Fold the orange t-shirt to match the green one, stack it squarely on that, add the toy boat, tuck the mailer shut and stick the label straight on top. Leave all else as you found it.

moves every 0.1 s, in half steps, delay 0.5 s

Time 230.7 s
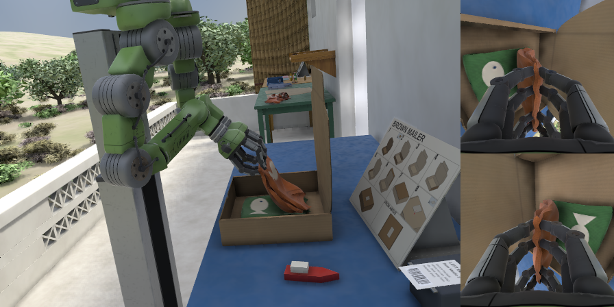C515 R513590539570571493430571507002t519492648i518510646m482510646r482492647e430563480 L516590567570571492570429493002t518507647i518489647m482492646r482509647e450565643

R496508500 L496508500
R489522500 L487522501
R481534502499500498500 L481534502
R477540502498500496500 L477538502500500496500
R477540502 L476538500
R480534500 L480534500
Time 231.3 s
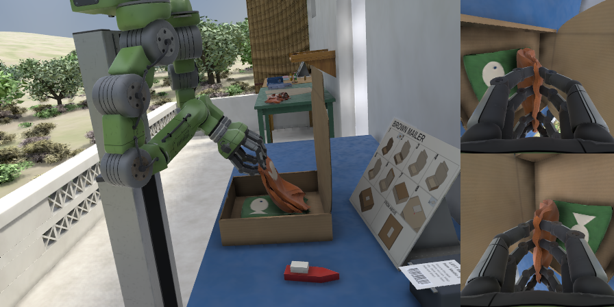C515 R513590540570571493430571507002t519492648i518510646m482510646r482492647e430563480 L516590567570571493570429493002t518507647i518489647m482492646r482509647e450565643

R483530501 L483530501
R483530501 L484530503
R486528502 L486528502
R489524500 L489524500
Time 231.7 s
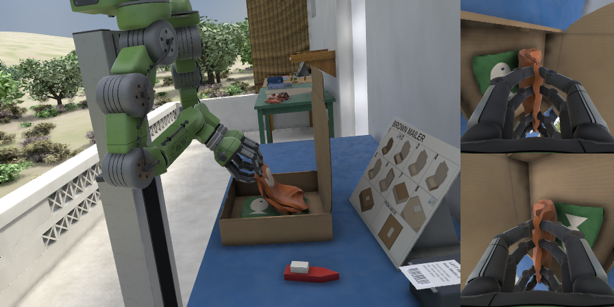C515 R509597540571570492431572506002t519492648i518510646m482510646r482492647e432562476 L512597568572569493569428493001t518507647i518489647m482492646r482509647e452564646

R491522500 L491522500
R490520502 L489522500
R492516501 L492518501
R496510500
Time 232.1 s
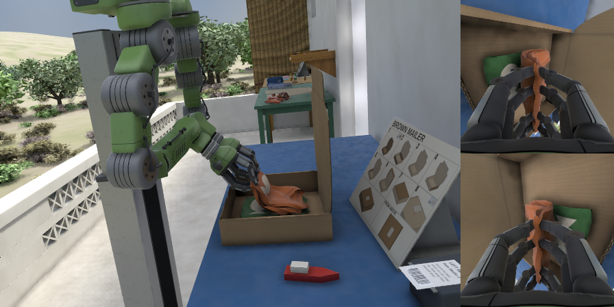C515 R505603540571570492431572507002t519492648i518510646m482510646r482492647e436562472 L508603568572569493569428493001t518507647i518489647m482492646r482509647e456564649

hold
hold
hold
R496504502502500504500 L496504500500500504500
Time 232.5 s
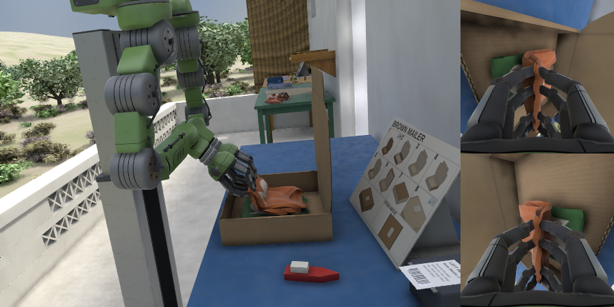C515 R503607540571570492431572507002t519492648i518510646m482510646r482492647e438562471 L506607568572569493569428493001t518507647i518489647m482492646r482509647e458564649

R492506501501500506500 L491506500501500508500
R489506500501500508500 L489506500500500509500
R489506500501500508500 L489504500500500509500
R496504500501500506500 L494504501
R498502501
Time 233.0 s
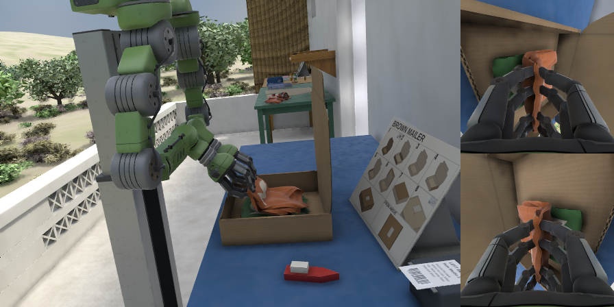C515 R503608540571570493430572507002t519492648i518510646m482510646r482492647e438562471 L506608568571570493569428493001t518507647i518489647m482492646r482509647e459564649

hold
hold
hold
hold
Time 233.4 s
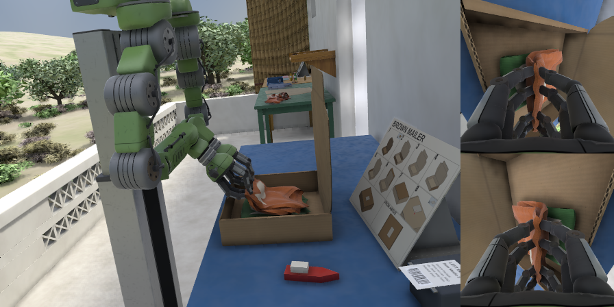C515 R501609540567574493426567507002t519492648i518510646m482510646r482492647e438562471 L504608568567574493574433493001t518507647i518489647m482492646r482509647e458563649

R498500501t500527483i500465479m500466479r500535476 L498500501t501476485i500536477m500534478r500465477
R498498501t500511492i500482491m500483491r500517489 L496498502t501491493i500519489m500516490r500483489
Rt500492498i500504499m500505499r500494498 Lt500509499i500496498m500494499r500505498
Rt500486499i500513501m500513501r500485500 Lt500515500i500487500m500485500r500514500
Rt500486499i500516502m500515501r500484500 Lt500515501i500485501m500484501r500515501
Rm500512501 Li500488501r500512501
Rt500497500i500505500m500504500r500495500 Lt500503500i500496500m500496500r500504500
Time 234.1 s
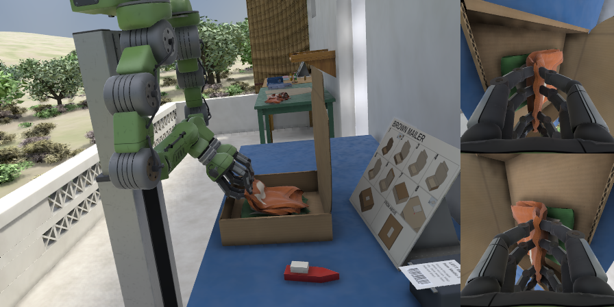C515 R500609541566575493426567508002t519492648i518510646m482510646r482492647e438562471 L503608568567574493574433493002t518507647i518489647m482492646r482509647e458563649

Rt500501500i500501500r500499500 Lt500499500
Ri500499500r500501500 Li500501500m500501500r500499500
Rm500499500
hold
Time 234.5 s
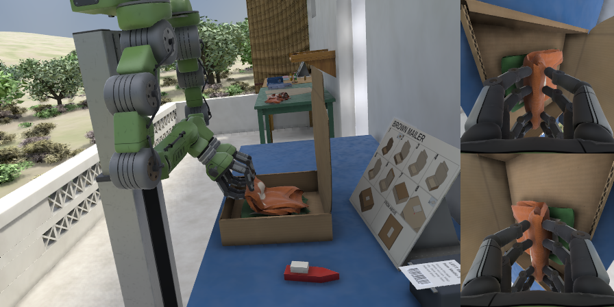C515 R500608541566574493426567507024t519479647i518519646m482519646r482481647e438562471 L503608568567574493574433493024t518521646i518481646m482480646r482520646e458563650

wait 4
R489498500 L489498500
R478492501 L481492502
R473486503 L475486502
R473484503 L473482503
R477482502 L477482502501500502500
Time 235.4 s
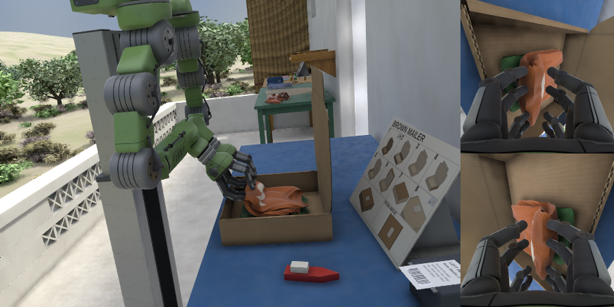C515 R500608541566574493426567507030t519477646i518523647m482523647r482477646e438562471 L503608568567574493574433493030t518523647i518477646m482476646r482523646e458563649

R481482502499500503500 L483480501
R485482500 L486480502501500502500
R487480501502500504500 L487480501502500504500
R496476502501500506500 L494478501501500506500
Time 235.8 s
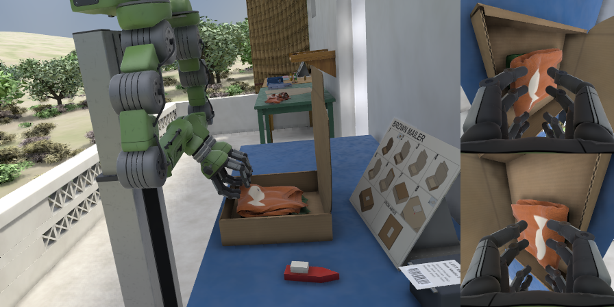C515 R497606541567574493426567507030t519477646i518523647m482523647r482477646e442561469 L500606569567574493574433493030t518523647i518477646m482477646r482523646e462563650

R503472501500500509500 L502472499501500508500
R504470500500502509500 L504470500501500508500
R506470499500500509500 L506470499502498510500
R514472498502500514500 L514472498502498514500e461508480
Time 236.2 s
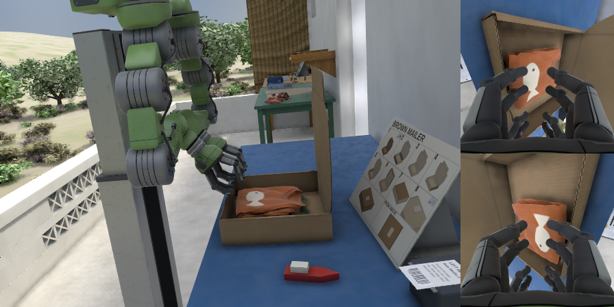C515 R492601541566575493425566507030t519477646i518523647m482523647r482477646e447560469 L495601569566575493575434492030t518523647i518477646m482477646r482523646e466562649

R525474498502500519500 L525474498502500519500e448512471
R530472498502502519500 L528474499503500521500e447514460
R528474499502500519500 L527474497502500519500
R517486499 L519484498500500511500
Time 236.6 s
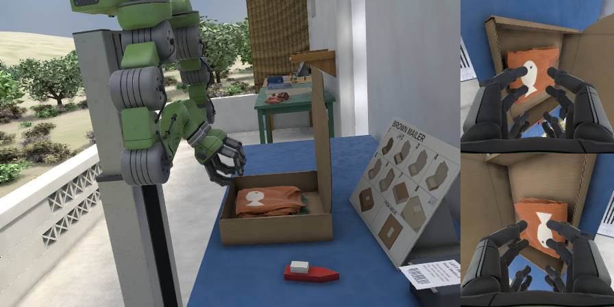C515 R492595541561579493421561508030t519477646i518523647m482523647r482477646e444559470 L495595569561579493578438492030t518523647i518477646m482477646r482523646e464562648

R506496499
R500502500500500500500 L500502500500500500500
hold
hold
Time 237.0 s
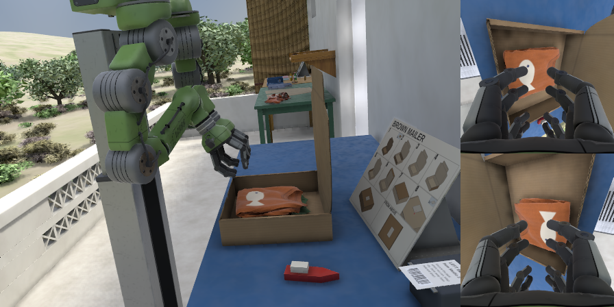C515 R497589541550587495414550509030t519477646i518523647m482523647r482477646e434560478 L500589569550587495586450491030t518523647i518477646m482477646r482523646e454564642

hold
R504500485503508501500t500494500i500506500m500506500r500494500e487508506 Le502514495
R507498466506516504500t500488500i500511500m500512500r500489500
R511496447510524509500t500484500i500516500m500516500r500484500
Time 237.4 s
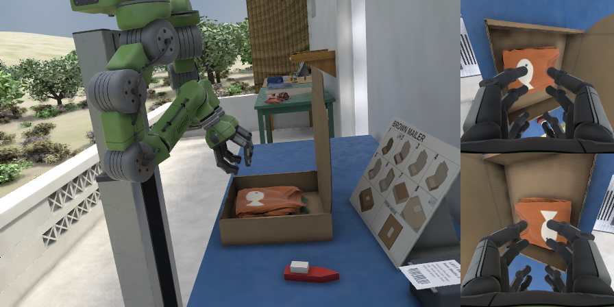C515 R498588541547588495412547509030t519477646i518523647m482523647r482477646e431560483 L501587568547588495588453491030t518523647i518477646m482477646r482523646e451564638

R513494435511528510500t500488500i500513500m500513500r500487500
R515496430511532510500t500493500
R517496429513534510500
R518494426513534510500
R518494426513534510500
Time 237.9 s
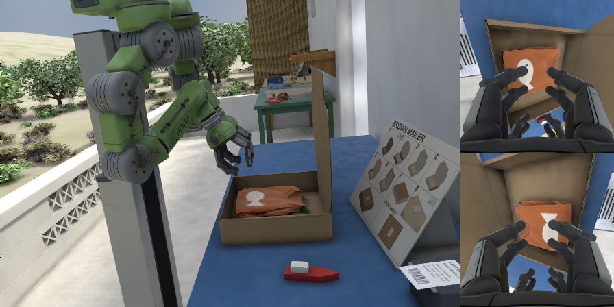C515 R499587538545589495412545515040t519471646i518528647m482528647r482472647e428561484 L501588568547588495588453491030t518523647i518477646m482477646r482523646e452566638

R518496426511534510500
R517496425511534510500
R516496427511532510500
R512498449508524508500
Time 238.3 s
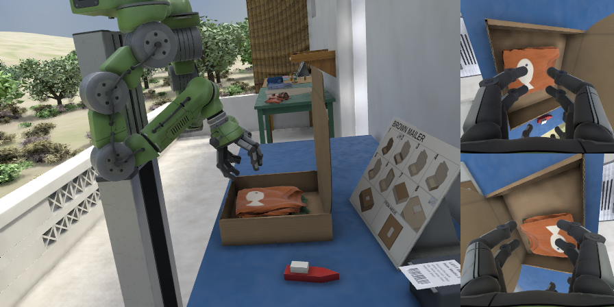C515 R502586523537593494415536538065t519460646i518540647m482540647r482460647e416560496 L501587568547588495588453491030t518523647i518477646m482477646r482523646e452566638

R505500478
hold
hold
hold
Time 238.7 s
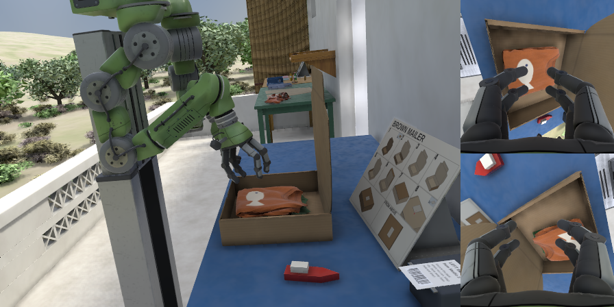C515 R505585508529596496425525561065t519459646i518541647m482541647r482459647e419560514 L501588569547588495588453491030t518523647i518477646m482477646r482523646e452566638

hold
hold
hold
hold
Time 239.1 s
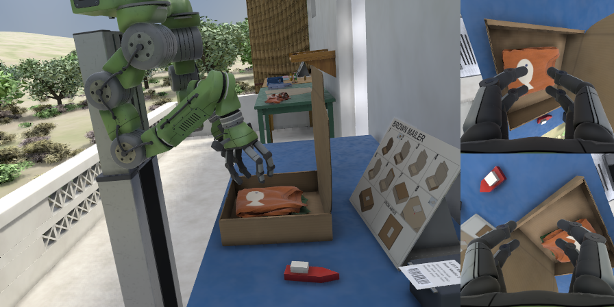C515 R506584501525597497431520569065t519459646i518541647m482541647r482459647e424560518 L501588568547588495588453491030t518523647i518477646m482477646r482523646e452566638

Re504508500
Re509518500 Le501502497
R512506497
R529510491503504501500
R550516484503506503500
R569522478503508503500
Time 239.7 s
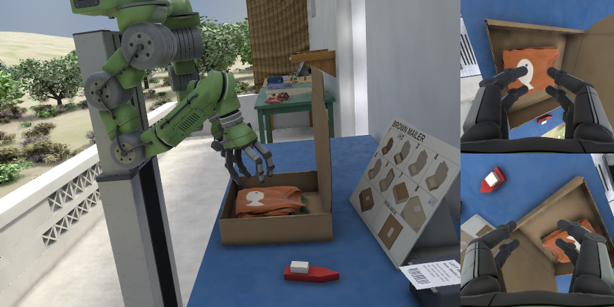C515 R506584501525597496431521569065t519459646i518541647m482541647r482459647e424560518 L501588569547588495588453491030t518523647i518477646m482477646r482523646e452566638

R566524471504514505500
R545520463504522505500
R522516455504530505500
R508514453504534505500
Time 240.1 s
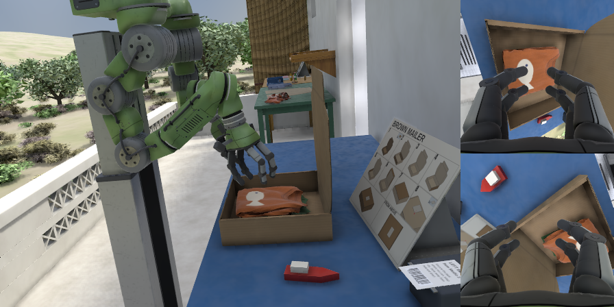C515 R509585501525597497431520570065t519459646i518541647m482541647r482459647e428563517 L501587569547588495588453491030t518523647i518477646m482477646r482523646e452566637

R502512451505536506500e525494493
R502512451503536507500e526490490
R502514451503536507500e525486491 Le499498503
R502514451503534507500e526488489 Le500504500
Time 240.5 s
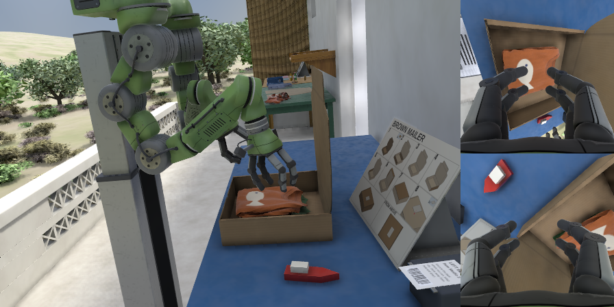C515 R521589494521598498438515577065t519459646i518541647m482541647r482459647e443565514 L501588568547588495588453491030t518523647i518477646m482477646r482523646e452566637

R502512451503536507500e528490485 Le500504500
R502512451503536507500
R502514451503536507500
R502514451505536506500
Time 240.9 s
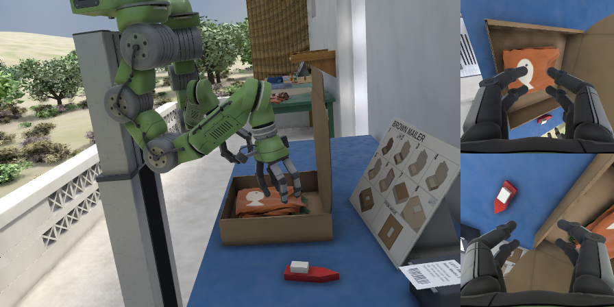C515 R522592484515599497460509591065t519459646i518541647m482541647r482459647e449564512 L501587569547588495588453491030t518523647i518477646m482477646r482523646e451565638

R502512451505536506500
R502512451503534507500
R501510458503530507500
R501508467502524505500
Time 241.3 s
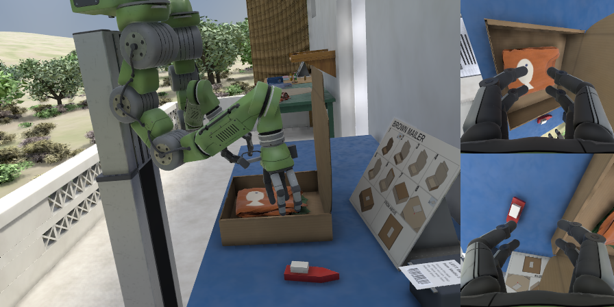C515 R523594473509600497484505599065t519459646i518541647m482541647r482459647e455562509 L501588568547588495588453491030t518523647i518477646m482477646r482523646e452566638

R501506482501514502500
R499504494
R499500498
hold
